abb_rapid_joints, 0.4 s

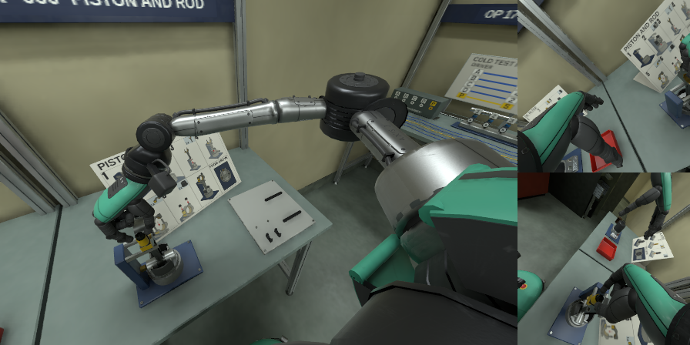R joints 97 35 -97 106 106 -51 -21, 398 39 233, -1 -1 -100, 4 100 -1, 9, tips 14 29 124, 15 64 126, 6 43 74, -10 40 66, -22 39 59. L joints 55 85 -38 135 71 -78 50, 401 271 312, 0 0 -100, -100 0 0, 96, tips 15 12 123, 21 -106 124, 4 -106 125, -13 -107 122, -28 -104 102. Torso joints 346. Base. Camera 88 -47 583, 63 -42 -65, -54 -84 2
T_ROB_R: MoveAbsJ [97.0,34.8,-96.9,106.4,105.6,-50.6,-21.4], vmax, fine, tool0;
T_ROB_R: g_MoveTo 9.4;
T_ROB_R: Set_thumb [14.4,29.4,124.2];
T_ROB_R: Set_index [14.9,64.5,125.7];
T_ROB_R: Set_middle [6.3,43.2,74.0];
T_ROB_R: Set_ring [-9.9,39.9,66.1];
T_ROB_R: Set_little [-21.6,38.9,59.1];
T_ROB_L: MoveAbsJ [54.7,85.2,-37.7,135.4,70.7,-78.2,49.7], vmax, fine, tool0;
T_ROB_L: g_MoveTo 96.0;
T_ROB_L: Set_thumb [15.1,12.0,123.1];
T_ROB_L: Set_index [21.1,-105.7,124.2];
T_ROB_L: Set_middle [4.0,-106.2,125.3];
T_ROB_L: Set_ring [-12.5,-106.9,121.5];
T_ROB_L: Set_little [-28.1,-104.4,102.2];
Set_torso [345.8];
Set_base [0.0,0.0,0.0];

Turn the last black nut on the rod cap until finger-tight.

T_ROB_R: MoveAbsJ [93.8,32.6,-93.4,101.3,111.7,-56.6,-36.2], vmax, fine, tool0;
T_ROB_R: g_MoveTo 9.2;
T_ROB_R: Set_thumb [14.6,29.7,124.2];
T_ROB_R: Set_index [14.6,64.2,125.7];
T_ROB_R: Set_middle [6.6,43.4,73.5];
T_ROB_R: Set_ring [-9.9,39.8,66.1];
T_ROB_R: Set_little [-21.3,38.9,59.2];
T_ROB_L: MoveAbsJ [54.7,85.2,-37.7,135.5,70.7,-78.2,49.7], vmax, fine, tool0;
